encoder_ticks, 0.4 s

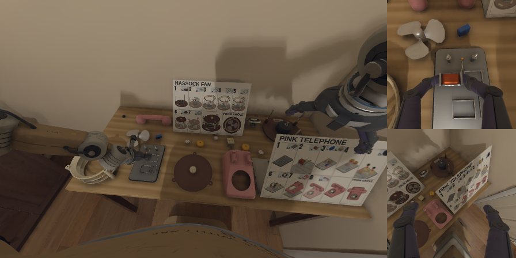R joints 155 18 -114 137 -77 28 -31, 323 -270 1220, 37 -37 -85, -71 -71 0, 126, tips 0 -74 146, 0 74 147. L joints 75 45 -123 107 -25 -47 -137, 416 295 846, 52 0 -85, 1 -100 0, 36, tips 0 26 145, 0 -27 146. Torso joints 596. Base. Camera 93 8 1461, 64 6 -77, 9 -100 0
3810,2247,754,3612,1173,2365,1698,126,0,-74,146,0,74,147,2903,2564,648,3268,1759,1515,489,36,0,26,145,0,-27,146,596,0,0,2048

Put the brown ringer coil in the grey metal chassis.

3810,2247,754,3612,1173,2365,1698,126,0,-74,146,0,74,147,2882,2553,639,3243,1798,1517,466,22,0,-11,126,0,26,113,596,0,0,2048
